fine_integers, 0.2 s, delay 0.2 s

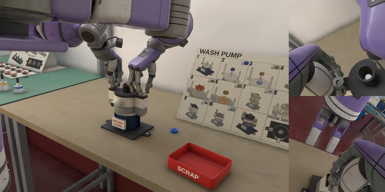R 470 -63 156, 0 0 -100, -95 30 0, 18, tips 16 31 124, 25 61 126, 6 65 125, -10 43 56. L 469 62 156, 0 -1 -100, -95 -32 0, 19, tips 17 -30 124, 24 -63 126, 7 -64 125, -10 -43 56. Base. Camera -167 -525 416, 77 55 -33, 59 -81 3
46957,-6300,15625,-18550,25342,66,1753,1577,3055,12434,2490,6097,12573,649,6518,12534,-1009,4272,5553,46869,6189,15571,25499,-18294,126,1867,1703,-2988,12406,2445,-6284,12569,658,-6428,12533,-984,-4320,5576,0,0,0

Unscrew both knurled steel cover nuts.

46908,-5869,15616,-12419,28840,12,2584,1520,2578,12399,2495,6748,12547,642,7050,12530,-1006,4258,5566,46876,6496,15529,20757,-23507,-30,2583,1603,-2562,12418,2433,-6737,12529,651,-6833,12482,-984,-4275,5677,3,0,0
